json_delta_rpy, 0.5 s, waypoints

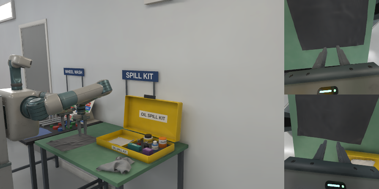R 509 -1 95, 1 -1 -100, 100 0 1, 38. L 512 256 95, -1 -1 -100, -100 -5 1, 38. Base. Camera -503 -1559 697, 73 66 -16, 67 -74 -1

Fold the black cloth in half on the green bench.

{"right": {"position": {"x": 6.2, "y": 0.6, "z": 1.5}, "rotation": {"roll": 0.3, "pitch": 0.3, "yaw": -0.4}}, "left": {"position": {"x": 4.9, "y": -1.1, "z": 1.3}, "rotation": {"roll": 0.6, "pitch": -0.7, "yaw": -2.8}}}
